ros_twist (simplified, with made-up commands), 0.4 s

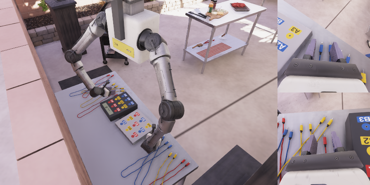R 98 -192 56, -89 3 -46, 3 100 0, 44. L 158 393 56, -85 -25 -45, -28 96 0, 44. Base. Camera 768 846 1163, -50 -53 -68, -71 70 -2

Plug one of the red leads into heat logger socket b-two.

right_twist: {linear: {x: -0.013, y: -0.005, z: -0.033}, angular: {x: 0.00, y: 0.00, z: -0.02}}
right_gripper: {position: 0.022}
left_twist: {linear: {x: 0.000, y: 0.000, z: 0.000}, angular: {x: 0.00, y: 0.00, z: 0.00}}
left_gripper: {position: 0.044}
cmd_vel: {linear: {x: 0.000, y: 0.000}, angular: {z: 0.000}}
